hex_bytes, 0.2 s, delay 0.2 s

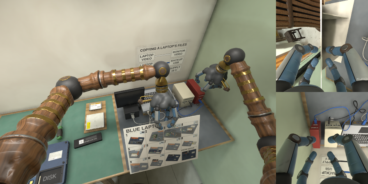R 449 600 626, -2 94 33, -86 -18 47, 60, tips 0 -40 179, 39 0 179, 0 40 179, -40 0 179. L 133 610 337, 10 87 -49, -82 35 46, 41, tips 0 31 179, 31 0 179, 0 -30 179, -31 0 179. Base. Camera 863, 0 73 68, 100 0 0

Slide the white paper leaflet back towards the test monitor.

800800800800800800B0C800800800800800800800800800800800800800800800800800800F248007DA8017D7800803800826803829800803800800800
